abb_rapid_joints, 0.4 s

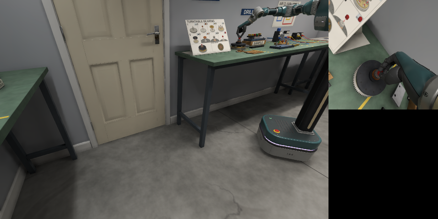R joints 79 78 -81 111 55 -68 60, 530 -362 965, 2 -1 -100, 94 -35 2, 0, tips 14 40 123, 23 54 124, 6 50 121, -10 43 57, -22 41 52. Torso joints 677. Base. Camera 701 1440 1100, 29 -82 -50, -95 -32 -2
MoveAbsJ [79.0,78.5,-81.2,111.5,55.0,-67.5,60.0], vmax, fine, tool0;
g_MoveTo 0.0;
Set_thumb [14.1,39.8,123.0];
Set_index [23.2,53.7,124.4];
Set_middle [5.6,49.7,121.0];
Set_ring [-10.5,42.6,57.2];
Set_little [-21.8,41.5,51.7];
Set_torso [677.2];
Set_base [0.0,0.0,0.0];

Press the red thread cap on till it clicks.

MoveAbsJ [77.2,78.2,-82.4,110.5,53.8,-65.6,60.7], vmax, fine, tool0;
Set_thumb [16.0,44.5,122.0];
Set_index [22.4,51.6,123.6];
Set_middle [5.7,52.9,124.2];
Set_ring [-10.3,41.6,60.4];
Set_little [-21.5,40.0,54.0];
Set_torso [676.2];
Set_base [0.1,0.2,0.0];
